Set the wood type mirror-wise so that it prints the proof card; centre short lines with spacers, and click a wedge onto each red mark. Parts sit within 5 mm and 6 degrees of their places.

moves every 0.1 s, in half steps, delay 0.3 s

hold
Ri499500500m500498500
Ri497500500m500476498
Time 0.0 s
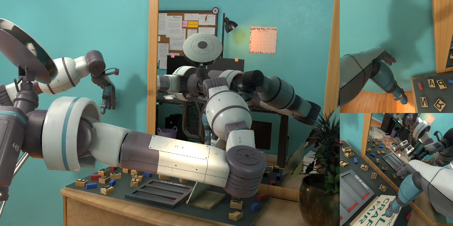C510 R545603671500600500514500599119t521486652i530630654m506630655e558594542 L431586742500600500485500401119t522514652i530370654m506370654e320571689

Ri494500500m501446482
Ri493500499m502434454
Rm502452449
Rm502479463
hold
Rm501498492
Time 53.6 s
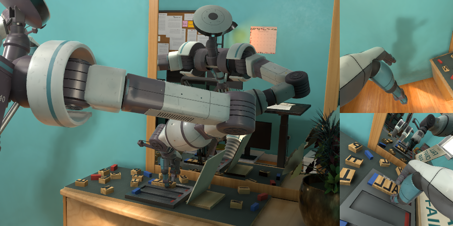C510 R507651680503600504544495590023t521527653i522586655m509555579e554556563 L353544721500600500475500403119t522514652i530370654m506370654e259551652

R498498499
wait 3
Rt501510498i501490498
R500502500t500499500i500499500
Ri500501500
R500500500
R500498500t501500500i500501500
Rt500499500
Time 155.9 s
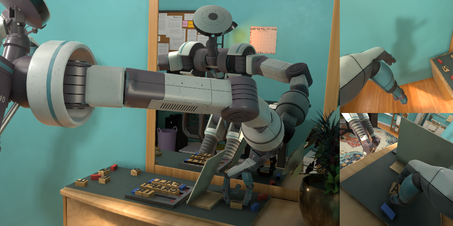C510 R571654640500598480402504521025t521526653i522589655m509554593e556546563 L353544721501600500475500403119t522514652i530370654m506370654e259551652

R498400499t502518497i503482496m500500496e509460466
R496394499m500500496
R494392501500502500500m500500496
R486396502500506500500m500500496
R475396503500510500500e505474455
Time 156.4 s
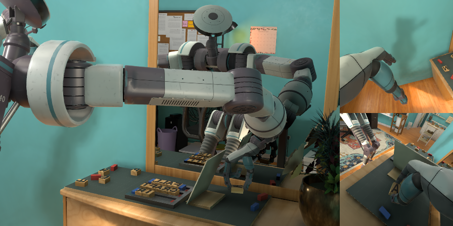C510 R571636639501598480402505521023t521527653i522587655m509554588e557539557 L353544721501600500475500403119t522514652i530370654m506370654e259551652

R459402503502516501500m500500496e504476450
R442412505504520501500e503484441
R425430507506530499500
R413448510504540498500m500501498
R404482511503552500500
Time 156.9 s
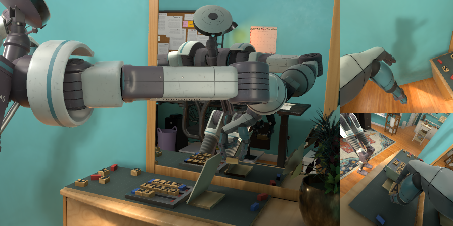C510 R565610640500598481404505528023t521528653i523587655m509554583e559532544 L353544722501600500475500403119t522514652i530370654m506370654e259551652

R400514510502560501500
R403540510503566502500m500502499
R410554510503568502500
R420564508502566504500
R425566507502562504500
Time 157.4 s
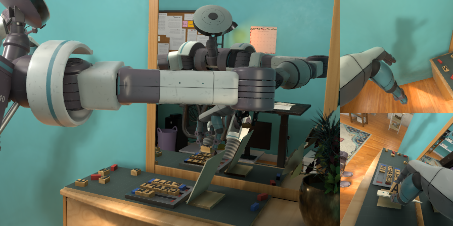C510 R539602643495599485427507568023t522528653i523587655m509555579e559533527 L353544721501600500475500403119t522514652i530370654m506370654e259551652

R432564505502554504500
R439558505502548504500
R445554505502546504500
R448552505502544501500
R449552503502542501500
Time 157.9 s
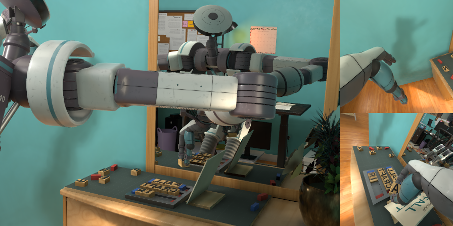C510 R520616645486599489471506596024t522528653i523587655m509556579e558537517 L353544721500600500475500403119t522514652i530370654m506370654e259551652

R448552505502542501500
R446556503502542501500
R446558503502544501500
R448558505500542503500
R461556504502532501500e501530557
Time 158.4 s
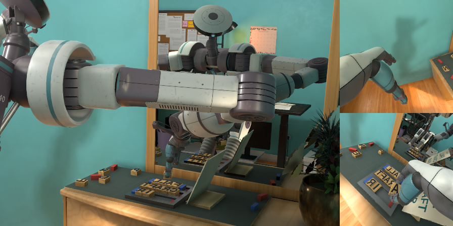C510 R504631647481598498516505599024t522528653i523587655m509556579e558538523 L353544721500600500475500403119t522514652i530370654m506370654e259551652

R478550503500518500500
R491532498500508500500
hold
hold
hold
